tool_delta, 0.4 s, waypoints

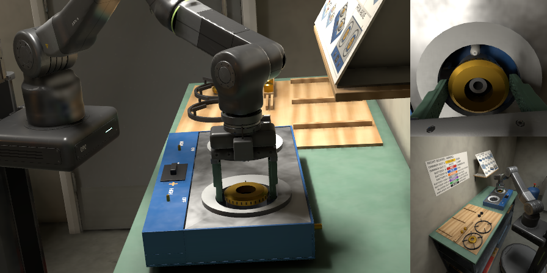R 30 510 1106, -1 100 0, 100 1 -5, 83. Base. Camera 1416, -3 34 94, 100 8 0

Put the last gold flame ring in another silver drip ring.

R509499474500500500500 B500500500
